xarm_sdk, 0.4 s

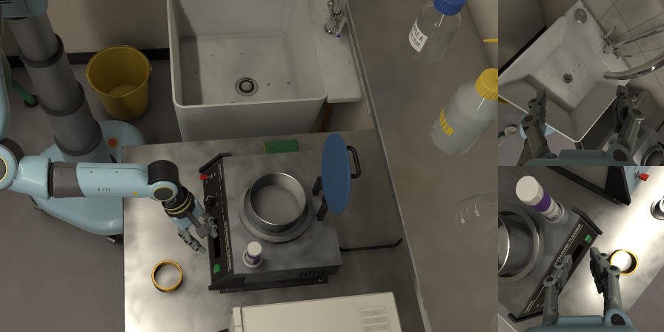R 413 -602 149, 36 -28 -89, -81 -57 -15, 32. L 601 241 276, 41 0 -91, 64 -71 29, 104. Camera 390 -1029 1378, 11 44 -89, 99 -11 6
right.set_servo_cartesian([412.7, -602.0, 148.8, -170.6, -25.3, -58.7])
right.set_gripper_position(264)
left.set_servo_cartesian([601.1, 241.0, 276.3, 162.6, -16.9, 47.0])
left.set_gripper_position(850)

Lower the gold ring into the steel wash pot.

right.set_servo_cartesian([326.5, -633.0, 105.7, -174.4, -24.9, -60.4])
right.set_gripper_position(301)
left.set_servo_cartesian([601.1, 240.7, 276.5, 162.6, -17.0, 47.0])
